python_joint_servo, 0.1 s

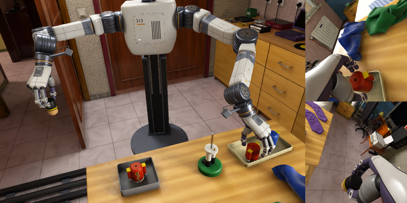R joints 83 65 -76 97 65 -69 40, 617 -374 259, 0 0 -100, 99 -10 0, 33, tips 15 23 124, 23 70 125, 7 71 124, -10 43 56, -22 42 50. L joints 74 43 -94 65 46 -63 85, 693 408 58, 0 1 -100, -69 -72 -1, 64, tips 15 -7 124, 24 -86 125, 6 -86 125, -10 -40 67, -21 -39 60. Torso joints 685. Base. Camera 1350 92 697, -85 -7 -53, -4 100 -7
right.servo_j([1.444, 1.136, -1.324, 1.691, 1.128, -1.197, 0.698])
right.gripper.move(0.033)
right.move_thumb(0.015, 0.023, 0.124)
right.move_index(0.023, 0.070, 0.125)
right.move_middle(0.007, 0.071, 0.124)
right.move_ring(-0.010, 0.043, 0.056)
right.move_little(-0.022, 0.042, 0.050)
left.servo_j([1.299, 0.752, -1.644, 1.135, 0.807, -1.101, 1.481])
left.gripper.move(0.064)
left.move_thumb(0.015, -0.007, 0.124)
left.move_index(0.024, -0.086, 0.125)
left.move_middle(0.006, -0.086, 0.125)
left.move_ring(-0.010, -0.040, 0.067)
left.move_little(-0.021, -0.039, 0.060)
torso.move(0.685)
base.move(0.000, 0.000, 0.000)

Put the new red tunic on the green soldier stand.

right.gripper.move(0.018)
right.move_thumb(0.016, 0.036, 0.121)
right.move_index(0.022, 0.064, 0.124)
right.move_middle(0.006, 0.065, 0.122)
right.move_ring(-0.010, 0.043, 0.055)
left.servo_j([1.299, 0.752, -1.644, 1.136, 0.806, -1.101, 1.481])
left.gripper.move(0.056)
left.move_thumb(0.015, -0.013, 0.124)
left.move_index(0.024, -0.080, 0.125)
left.move_middle(0.006, -0.080, 0.125)
